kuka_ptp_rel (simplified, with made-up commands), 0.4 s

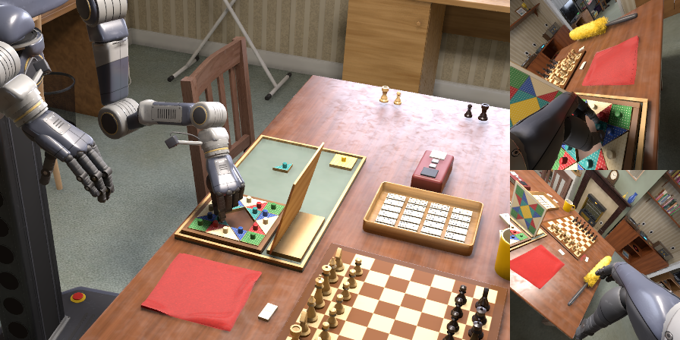R joints 96 67 -38 111 81 -108 -1, 325 -449 362, 0 0 -100, 100 0 0, 96, tips 15 -12 123, 21 106 124, 4 106 125, -13 107 122, -28 104 102. L joints -33 14 14 90 17 -73 -35, 451 -18 44, 0 0 -100, -60 80 0, 7, tips 15 -30 125, 16 -61 126, 6 -44 65, -10 -42 58, -21 -40 53. Torso joints 585. Base. Camera 873 -1413 1024, -20 84 -51, 97 25 2

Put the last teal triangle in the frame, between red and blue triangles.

R: PTP_REL {A1 -0.03, A2 0.03, A3 0.00, A4 0.03, A5 0.00, A6 0.00, A7 0.06}
L: PTP_REL {A1 3.17, A2 0.79, A3 1.40, A4 2.11, A5 1.36, A6 -4.10, A7 -2.63}
L: GRIP(13.5)
L: SET_thumb({thumb_x -0.1, thumb_y 0.0, thumb_z -0.5})
L: SET_index({index_x 0.2, index_y -1.2, index_z -0.3})
L: SET_middle({middle_x 0.0, middle_y 0.0, middle_z 6.3})
L: SET_ring({ring_x 0.1, ring_y 0.2, ring_z 2.5})
L: SET_little({little_x -0.3, little_y 0.6, little_z 4.0})
